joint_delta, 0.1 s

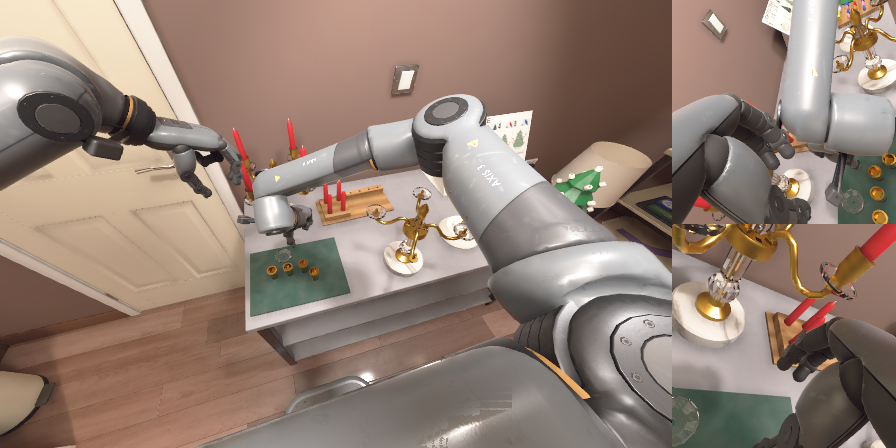R joints 91 33 -99 88 -121 78 -66, 559 -24 150, 1 -2 -100, 85 -52 2, 71, tips 17 3 124, 28 90 125, 6 91 125, -13 40 66. L joints 62 75 -38 125 98 -68 4, 509 102 410, 2 -1 -100, -48 88 -1, 39, tips 17 -19 124, 26 -75 125, 6 -75 125, -13 -40 67. Torso joints 719. Base. Head -16 50. Camera 124 -21 689, 62 -18 -77, -27 -96 0

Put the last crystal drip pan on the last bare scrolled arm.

R467436487438457435470501t500500500i500500500r500500499 L500500500500500500500501t500500500i500500500m500500500r500500500 B500500500 E500500
